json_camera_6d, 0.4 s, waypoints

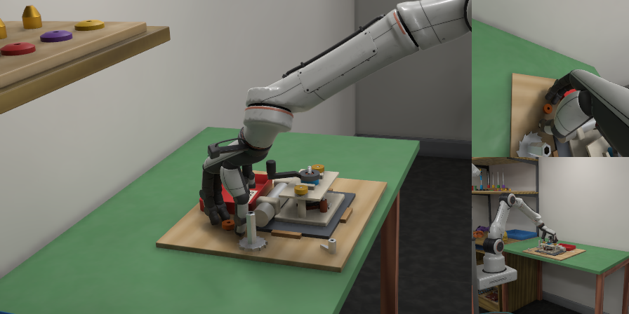R -14 128 1485, 6 94 34, -54 -25 80, 54, tips 22 28 177, 34 103 178, 9 102 178, -14 58 90, -31 56 82. Base. Camera 659, -6 -94 -34
{"arm": {"position": [-0.014, 0.128, 1.485], "rotation": [-0.839, 0.233, -0.491, -0.540, -0.254, 0.802], "gripper": 0.054, "thumb": [0.022, 0.028, 0.177], "index": [0.034, 0.103, 0.178], "middle": [0.009, 0.102, 0.178], "ring": [-0.014, 0.058, 0.090], "little": [-0.031, 0.056, 0.082]}, "base": [0.000, 0.000, 0.000]}

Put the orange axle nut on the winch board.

{"arm": {"position": [-0.015, 0.124, 1.483], "rotation": [-0.839, 0.233, -0.491, -0.540, -0.252, 0.803], "gripper": 0.049, "thumb": [0.021, 0.031, 0.177], "index": [0.034, 0.102, 0.178], "middle": [0.010, 0.102, 0.177], "ring": [-0.014, 0.057, 0.094], "little": [-0.030, 0.055, 0.084]}, "base": [0.000, 0.000, 0.000]}
